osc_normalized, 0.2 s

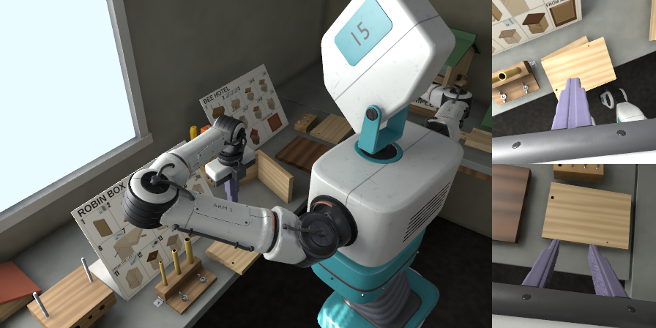R 511 -643 102, 49 10 -87, 18 -98 -1, 48. L 386 153 231, 12 -11 -99, -5 -99 10, 0. Base. Camera -256 675 985, 59 -53 -61, -67 -74 -1

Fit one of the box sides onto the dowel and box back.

[-0.010, -0.054, -0.007, 0.006, -0.009, -0.005, 0.25, 0.000, 0.000, 0.000, 0.000, 0.000, 0.000, 0.99, 0.000, 0.000, 0.000]
